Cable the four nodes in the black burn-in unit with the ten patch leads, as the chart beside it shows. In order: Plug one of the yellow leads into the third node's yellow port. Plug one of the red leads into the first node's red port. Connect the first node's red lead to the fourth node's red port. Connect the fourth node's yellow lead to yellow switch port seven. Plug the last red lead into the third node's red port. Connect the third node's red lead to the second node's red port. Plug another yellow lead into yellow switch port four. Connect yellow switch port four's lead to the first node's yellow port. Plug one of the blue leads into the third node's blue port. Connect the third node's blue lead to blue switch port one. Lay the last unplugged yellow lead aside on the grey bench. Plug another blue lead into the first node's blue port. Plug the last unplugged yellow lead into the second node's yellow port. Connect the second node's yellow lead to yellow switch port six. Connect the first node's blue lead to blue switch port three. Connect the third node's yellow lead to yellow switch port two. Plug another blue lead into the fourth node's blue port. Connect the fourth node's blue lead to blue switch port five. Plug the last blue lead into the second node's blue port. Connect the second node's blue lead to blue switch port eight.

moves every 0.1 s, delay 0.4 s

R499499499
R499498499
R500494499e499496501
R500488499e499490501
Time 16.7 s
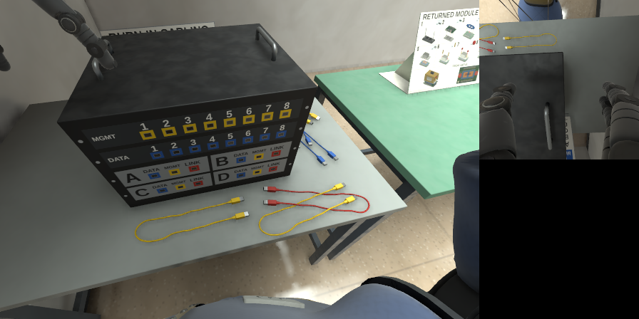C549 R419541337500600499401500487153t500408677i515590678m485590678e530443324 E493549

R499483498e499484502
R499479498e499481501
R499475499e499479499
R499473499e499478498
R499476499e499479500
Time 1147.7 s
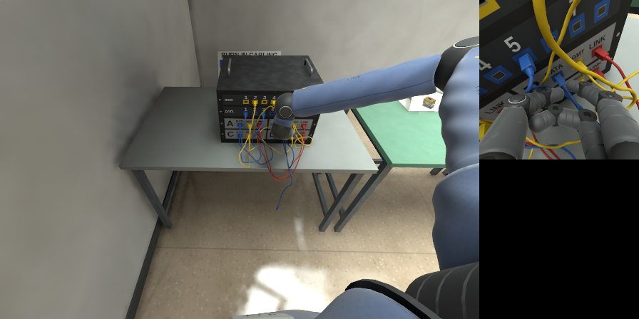C546 R552662451521561576579535450000t500498668i515521677m485475619e627549365 E486546

hold
R499498500
R498498502
R498498502
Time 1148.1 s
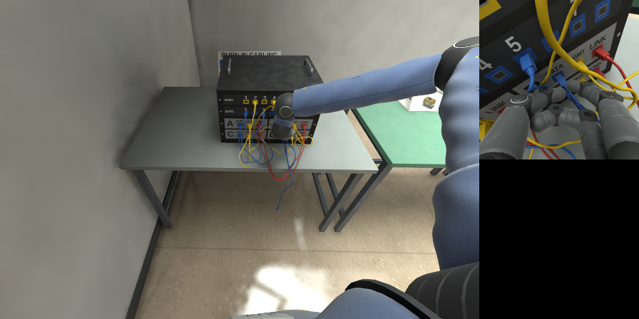C546 R551662451521561576579535450000t500500668i515522677m485476619e627549365 E486546

hold
hold
R499498504
R498498506
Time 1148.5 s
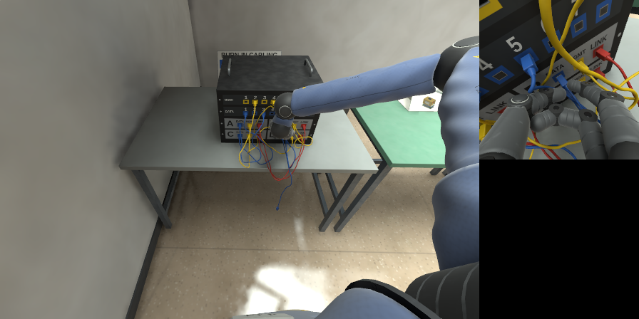C546 R551662452521562576579535450000t500501668i515524677m485476620e627549365 E486546

R498498506t500499498
Rt500494499
Rt500490500
Rt500493500
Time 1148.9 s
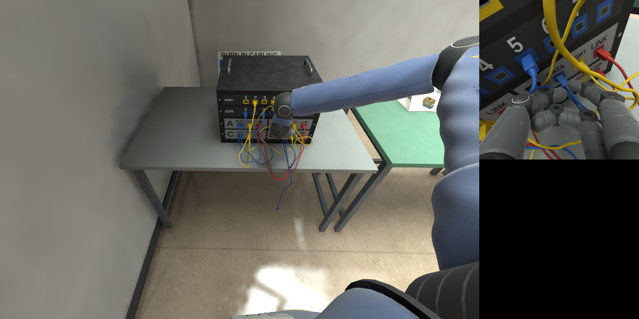C546 R551662452521562576579535450000t500502667i515525677m485476620e626549366 E486546

Rt500499497
R497497505t500506497
R499497507t500508499
R500497508t500509499
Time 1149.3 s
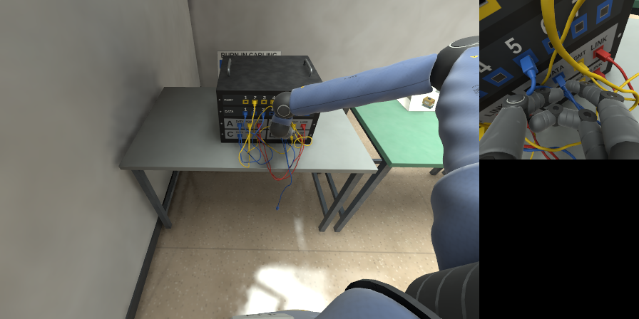C546 R551662453522562576579534449000t500495667i515520675m485475619e625549366 E486546

Rt500513496
Rt500517491
Rt500519488
Rt500517489
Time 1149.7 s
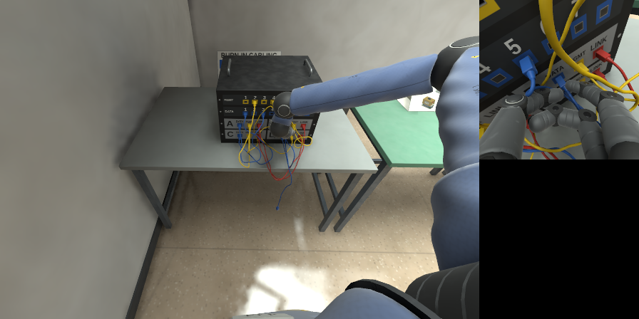C546 R551662453522562576579534449000t500497666i515521675m485475619e626549367 E486546

R502499503t500515490
R504499497
R505499494
R504499495
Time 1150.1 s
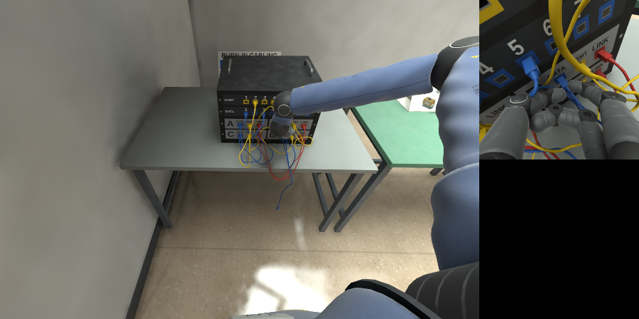C546 R551662454522562576579535449000t500501666i515525676m485475619e626549367 E486546

hold
Rt500502497
Rt500500497
R500498499t500500497
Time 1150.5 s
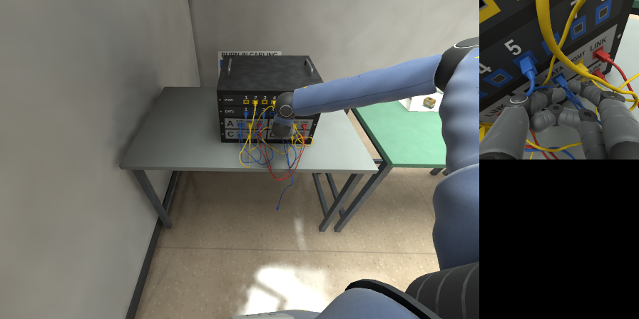C546 R552662452521561576579535450000t500500667i515523677m485475619e628549365 E486546

R498498503t500504496
R496498505t500510494
Rt500515491
hold
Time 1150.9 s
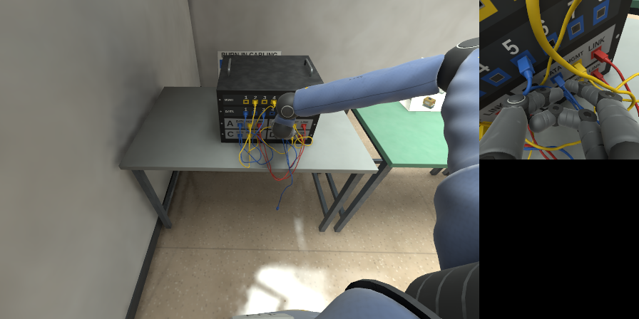C546 R553662451521562576580535450000t500495668i515518676m485475619e629549364 E486546

hold
hold
Rt500492500i500501499
R499498502t500487501i500513501
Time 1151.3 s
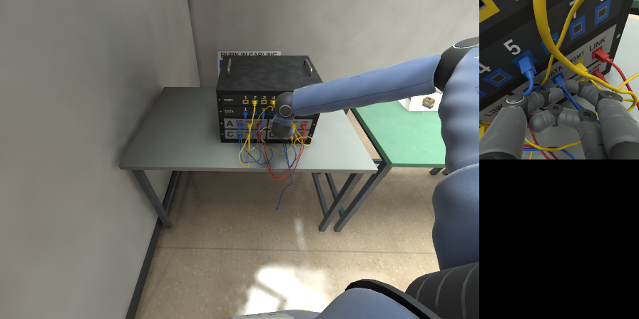C546 R552662453521562576579535450000t500496667i515519676m485475619e627549365 E486546

Rt500489500i500515502
Rt500491501i500519503
Rt500498501i500504502
Rt500501501i500494501
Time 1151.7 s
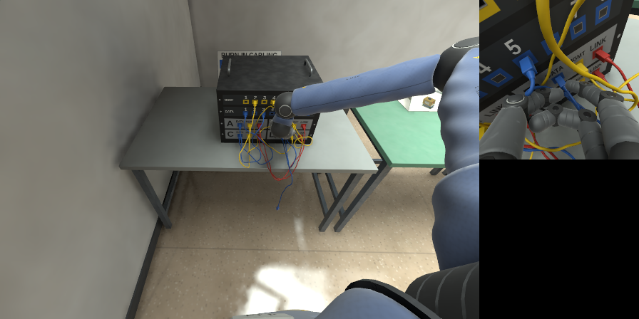C546 R552662453521562576579535450000t500495666i515521675m485475619e627549366 E486546

Rt500502501i500490500
Rt500502501i500492500
hold
hold
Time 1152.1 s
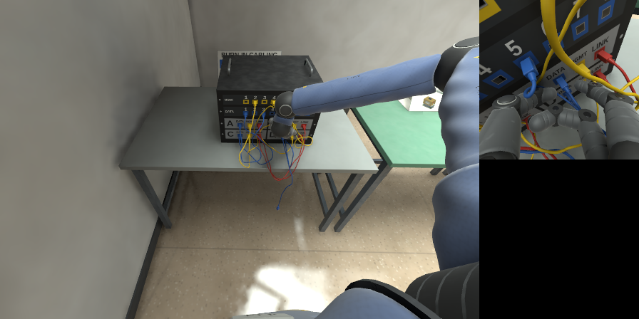C546 R552662453521561576579535450000t500485667i515536678m485475619e627549365 E486546

R499496489e502498499
R499494477e504498498
R498491464e505499497
R498489454e503499498
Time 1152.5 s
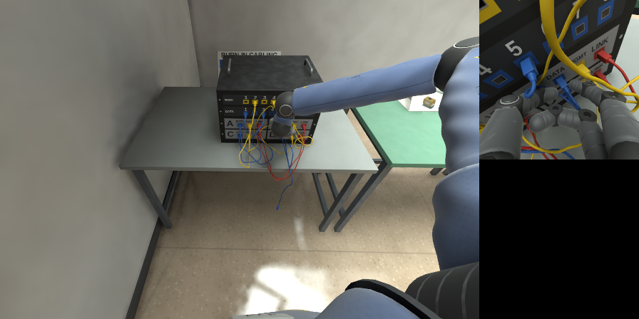C546 R552662453521561576579535450000t500487668i515527678m485475619e627549365 E486546

R498486449e500497499
R498486448e493494504
R497486448e478476511
R496487451e462460518
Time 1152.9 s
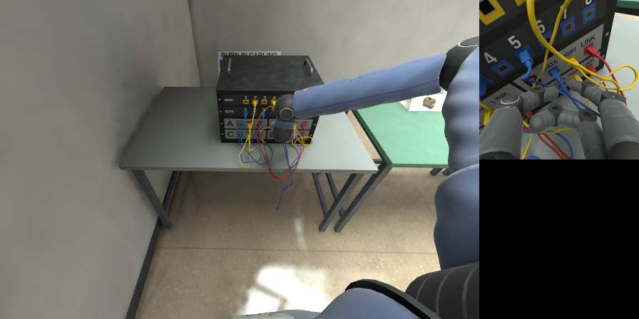C546 R552660444521562576579535450000t500487669i515527678m485475619e629548364 E486546

R496489460500501499500e457458518
R498492472e464464513
R500495485e477478507
R501497494e490492503
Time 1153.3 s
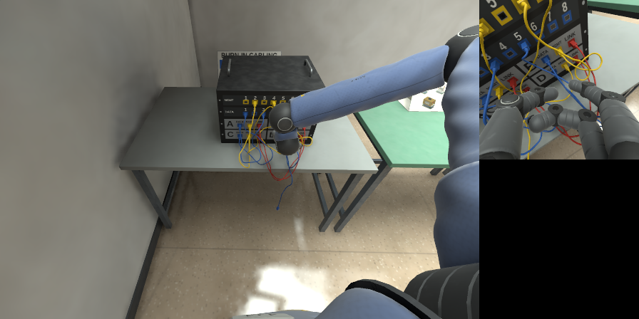C546 R551654420519562576579536451000t500487669i515526678m485475619e625543366 E486546

hold
hold
hold
hold
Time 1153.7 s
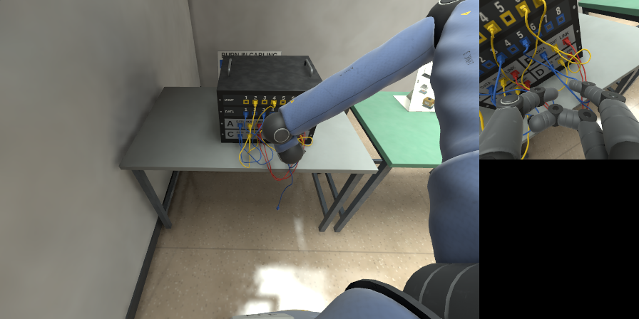C546 R551652411520561577580536451000t500487669i515526678m485475619e612528371 E486546

R497498498
R497498498
hold
hold
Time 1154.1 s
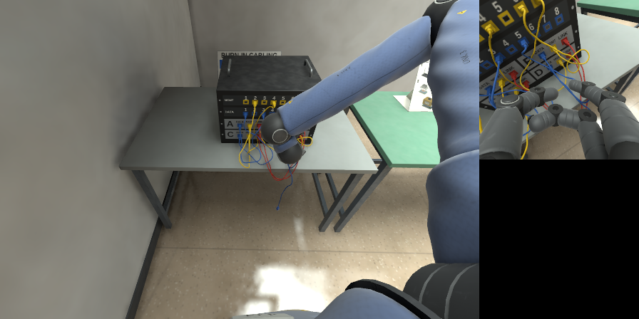C546 R551652411521561576579535450000t500487669i515526678m485475619e610528372 E486546

hold
Rt500491501i500504500
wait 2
Rt500497500
hold
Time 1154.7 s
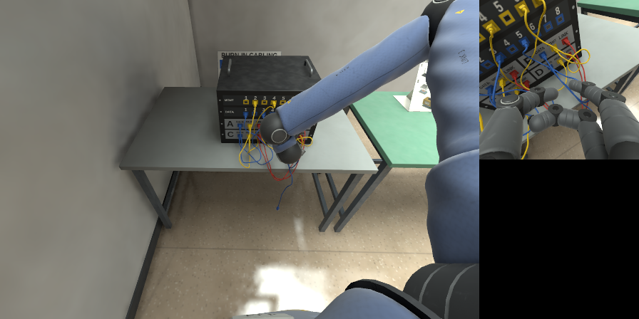C546 R551652411521561576579535450000t500487669i515526678m485475619e609528372 E486546

hold
hold
hold
hold
hold
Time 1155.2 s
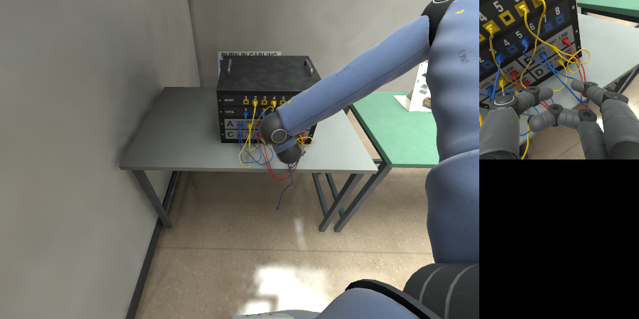C546 R551652411521561576579535450003t500478669i515530678m485475619e609528372 E486546

hold
R500499498
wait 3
R498499495498502504500e508493494
R499501491496505508500e520492489
R499502487494508514500
R501504484492511519500
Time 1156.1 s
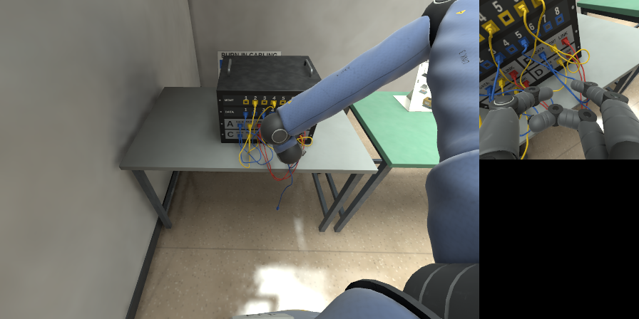C546 R551652411521561576579535450003t500478669i515530678m485475619e609528372 E486546

R501505482493513524500
R500507480495514526500
R499509480496516527500e563531461
R498511482497517526500
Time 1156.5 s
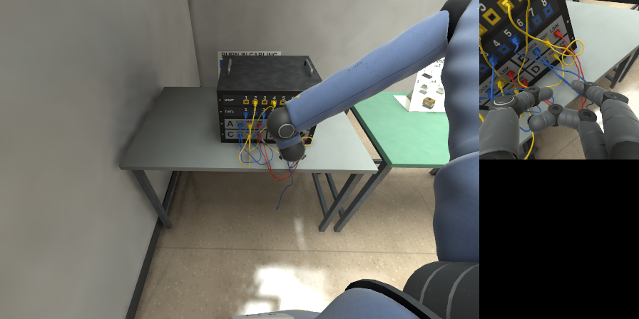C546 R551653408519567571571541443003t500478669i515530678m485475619e615525369 E486546

R498514483497519525500
R498517483497520525500
R498519485498521524500
R498521487498521523500e528525474
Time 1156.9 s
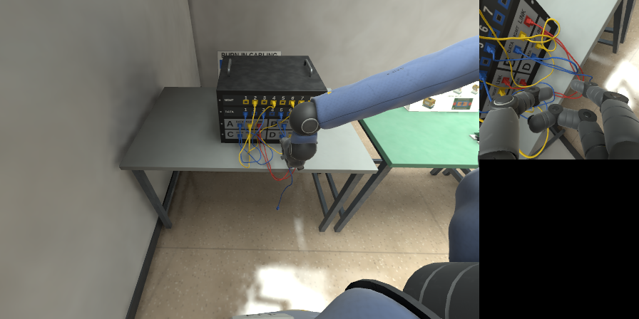C546 R550658399506578562534557425003t500478669i515530678m485475619e637533357 E486546

R497523488498521523500
R496524489499521522500
R496527489499523522500
R496528490499524520500
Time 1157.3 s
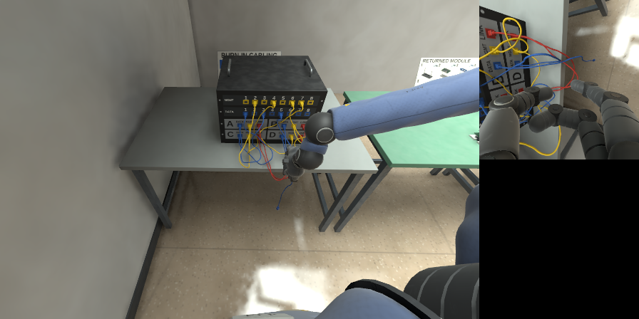C546 R549666393497581559489559420003t500478669i515530678m485475619e650544347 E486546

R495530490500525519500e500524498
R494531491500526518500
R494533491499526518500
R494534491499526517500
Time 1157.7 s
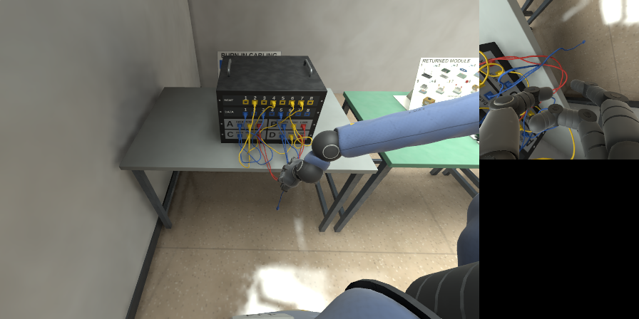C546 R548677389492580559447547429003t500478669i515530678m485475619e656554342 E486546

R494535492500526517500e488529507
R493535493500526516500
R494537494500526516500
R493538494501526516500
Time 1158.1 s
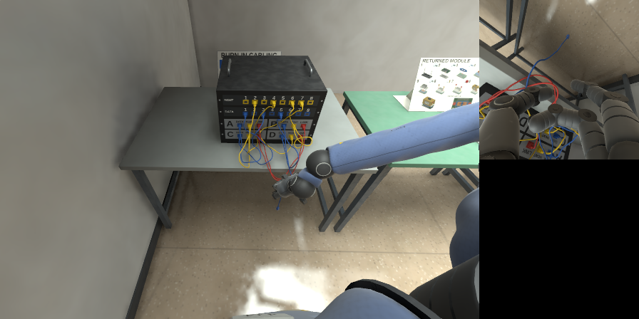C546 R546691386495579561414528457003t500478669i515530678m485475619e653564345 E486546

R493539495502527515500e486540503
R492539497503527515500
R492541498504527515500
R493542499505526515500
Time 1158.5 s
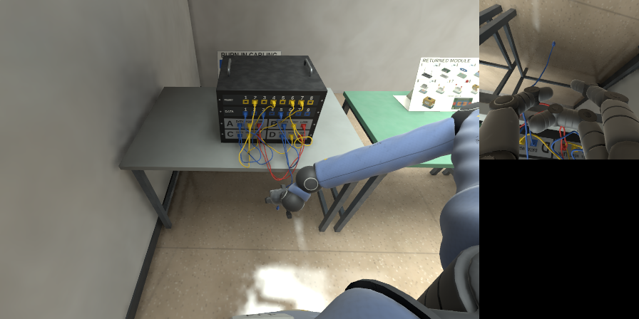C546 R544705384500579562401509489003t500478669i515530678m485475619e646578349 E486546

R493545500507527514500
R493547502508526511500e472546497
R492549503509525508500e465549498
R492548506509524505500e464551495
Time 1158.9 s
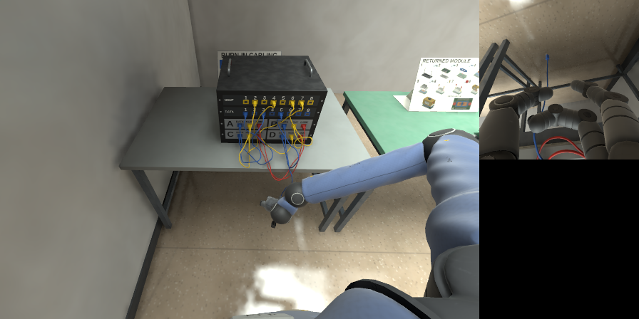C546 R542726383509577563407483533003t500478669i515530678m485475619e640598348 E486546

R498549509508521504500e467546491
R507546513507516502500
R512537516505510501500
R511525515
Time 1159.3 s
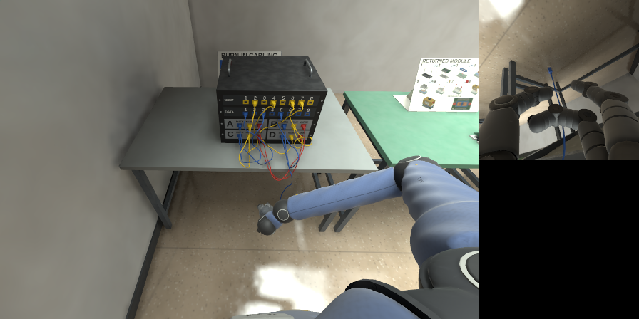C546 R540747385523572565430466563003t500478669i515530678m485475619e630620344 E486546

R508511511
R504503505
R501499500500500500500
hold
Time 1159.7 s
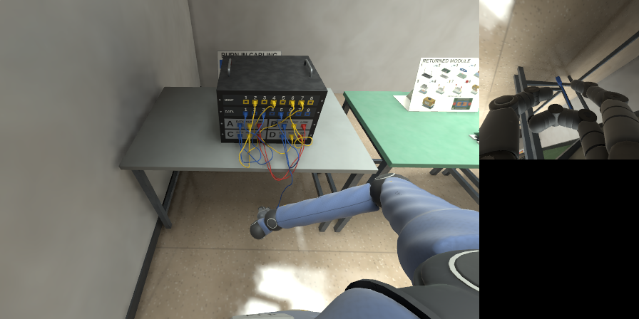C546 R543765390536567565446458573003t500478669i515530678m485475619e618636340 E486546

hold
R502502503499500500500
R505506507498501500500
R509511511498501500500
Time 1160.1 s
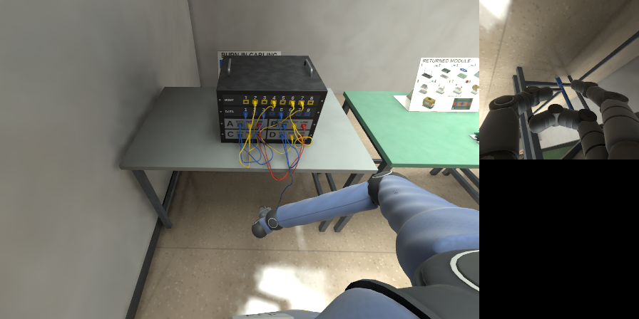C546 R545767392535567565446458573003t500478669i515530678m485475619e617635342 E486546

R511513514497502501500
R512515516497502501500
R513516516497502501500
R511514515497501501500
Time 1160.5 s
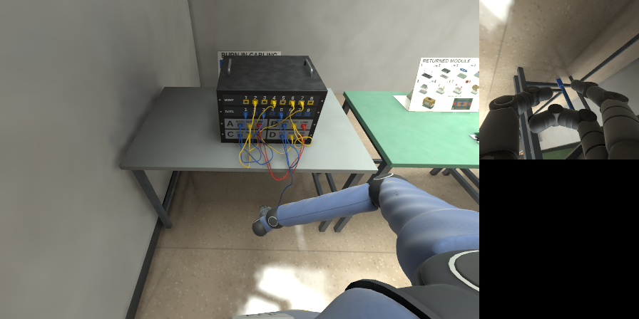C546 R546769394536569563447459574003t500478669i515530678m485475619e618636340 E486546

R509511511497501501500
R506506507
R503502504
hold
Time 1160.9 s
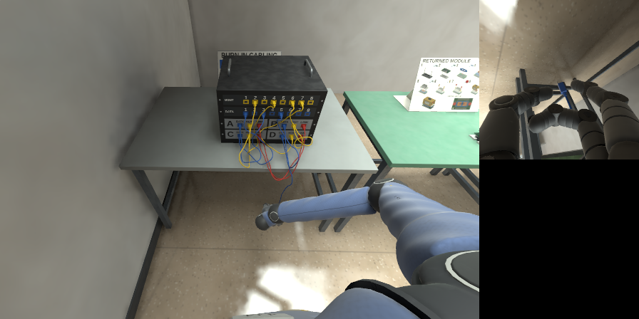C546 R552777402537572559449462578003t500478669i515530678m485475619e617639338 E486546

hold
hold
hold
hold
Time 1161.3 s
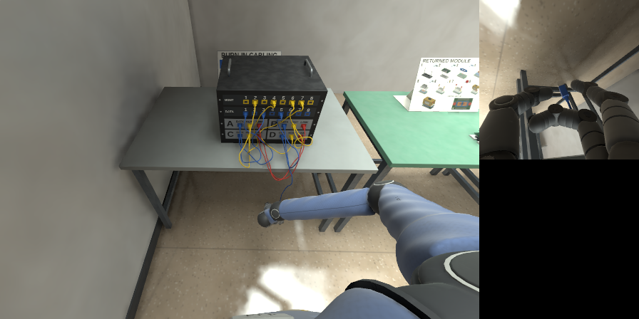C546 R554780404537573557450464579003t500478669i515530678m485475619e617641337 E486546

R500498501
hold
R500498500
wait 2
R504498503
R508498506e501496503
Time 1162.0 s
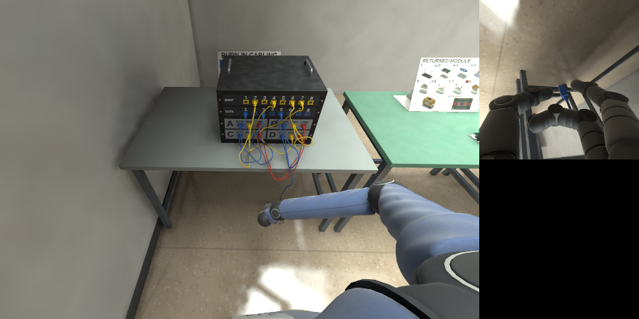C546 R554780405537573557450463579003t500478669i515530678m485475619e617641337 E486546

R510499508e501495503
R510499508e502496502
Re501498501
hold
R499498499
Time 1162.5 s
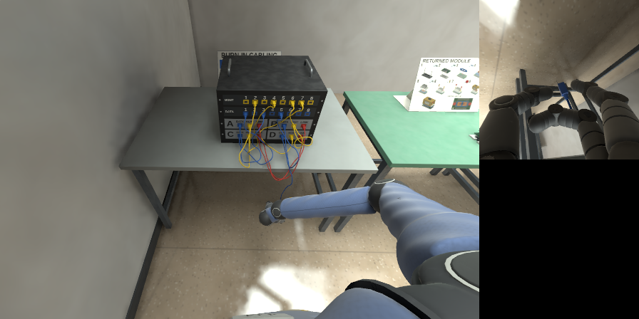C546 R556780407537573558450463579003t500478669i515530678m485475619e618640338 E486546

hold
Rt500514499i500488500
Rt500517498i500481494
Rt500517497i500481494
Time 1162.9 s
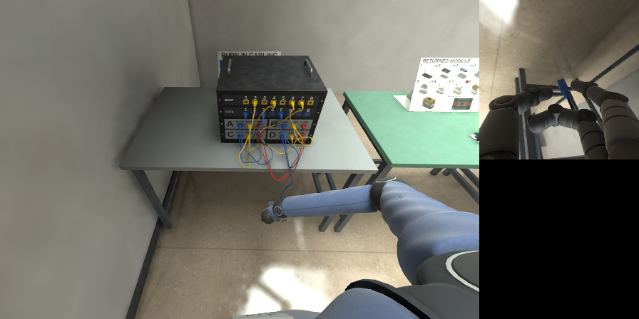C546 R558780408537573557450463579003t500478669i515530678m485475619e618638338 E486546

Rt500511497i500482492
Rt500518491i500482492
Rt500522489
hold
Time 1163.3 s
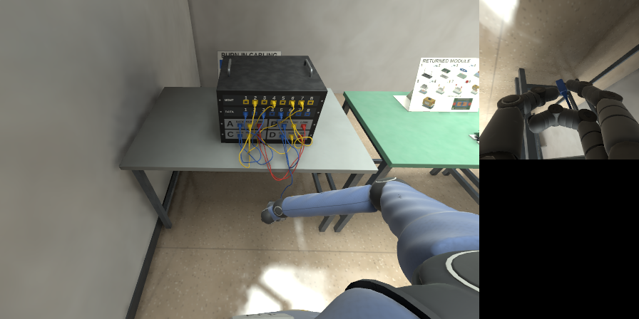C546 R559780408537573557450463579000t500490669i515519676m485475619e618638338 E486546

Rt500521488
Rt500521488
Rt500519489
hold
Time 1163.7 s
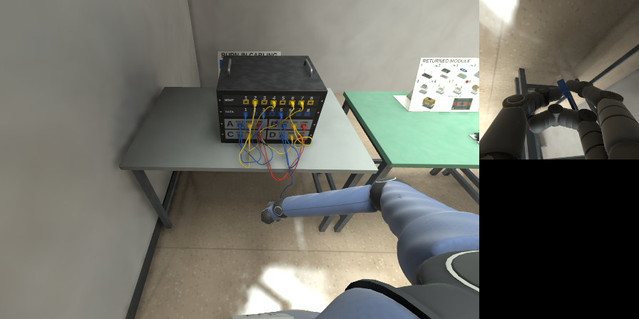C546 R558780408537573557450463579000t500495669i515522676m485475619e618638338 E486546

hold
R499489495499497500500
R498478489498493499500
R497466483498488498500
R496458479497485497500e526463511
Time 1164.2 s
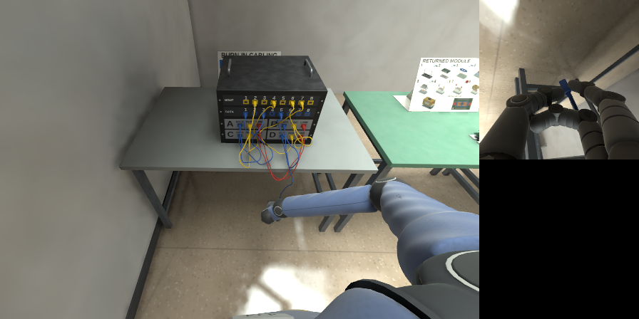C546 R558780408537573557450463579000t500498669i515524677m485475619e618638338 E486546

R496452477496483496500e526457512
R495449476496482496500
R496450477496481495500
R496449478496480494500
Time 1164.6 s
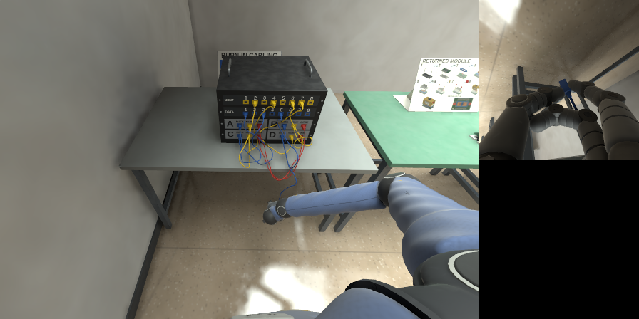C546 R557772404532574559442466574000t500498670i515524677m485476619e625632339 E486546

R497449480496479493500e521451508
R499448482496478491500e520449507
R501450487496477490500e522454499
R502453490496476489500e528465486
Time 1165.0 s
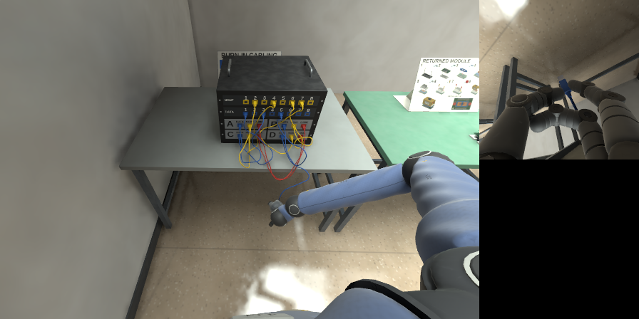C546 R555751394520576562423473557000t500498670i515524677m485476619e636612344 E486546

R504457494498477488500e530473480
R506459498499477487500e530478476
R506460502500477486500e526477479
R507462502500477486500
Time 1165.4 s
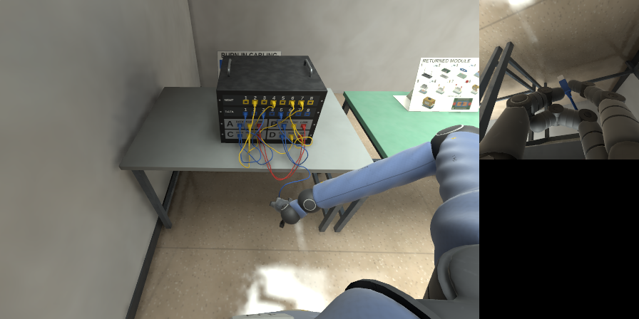C546 R555733387510577563407484534000t500498670i515524677m485476619e645592346 E486546

R507463502500477487500e525478475
R507463502500477487500e525481472
R509463502500477487500
R508463504501478487500
